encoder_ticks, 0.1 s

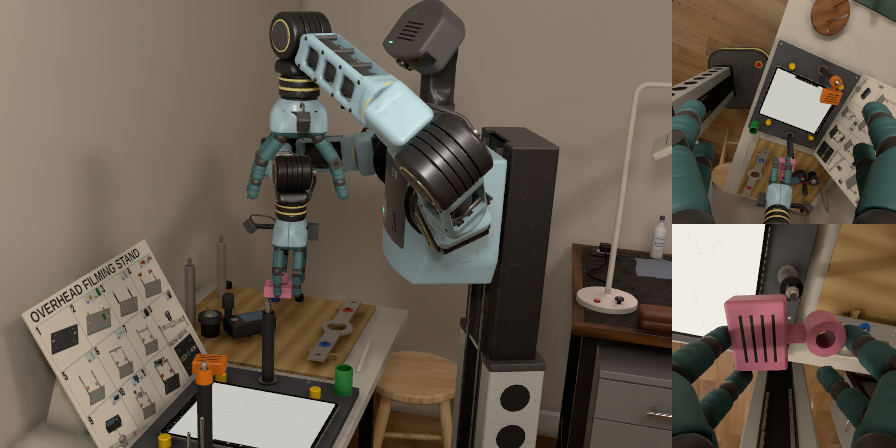R joints 78 39 -82 135 -96 97 16, 299 -82 237, 0 -1 -100, -17 -99 0, 75, tips 18 -43 131, 19 48 131, -19 35 131, -19 -34 131. L joints 153 61 -107 115 -45 111 59, 312 235 512, 0 0 -100, 100 0 0, 112, tips 19 66 131, 19 -66 131, -19 -66 131, -19 66 131. Torso joints 739. Base. Camera 400 1413 820, -12 -95 -29, -99 11 4
2939,2486,1115,3586,953,3154,2224,75,18,-43,131,19,48,131,-19,35,131,-19,-34,131,3790,2737,828,3361,1534,3312,2717,112,19,66,131,19,-66,131,-19,-66,131,-19,66,131,739,0,0,2048

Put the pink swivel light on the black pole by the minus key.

2940,2487,1116,3584,954,3153,2222,60,18,-35,131,18,35,131,-19,34,130,-19,-35,131,3790,2737,828,3361,1534,3312,2717,112,19,66,131,19,-66,131,-19,-66,131,-19,66,131,739,0,0,2048
